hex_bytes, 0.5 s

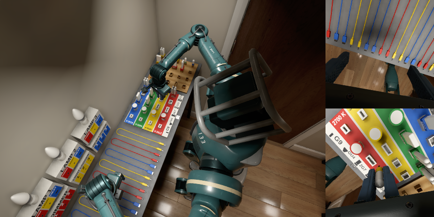R -47 887 565, 0 100 0, -71 0 70, 14. L -215 811 68, 0 100 0, 27 0 96, 110. Base. Camera 1045, -3 87 48, 100 4 0

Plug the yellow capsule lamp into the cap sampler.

CAF74698C81580B3DEFF2800800800800800800000800800800
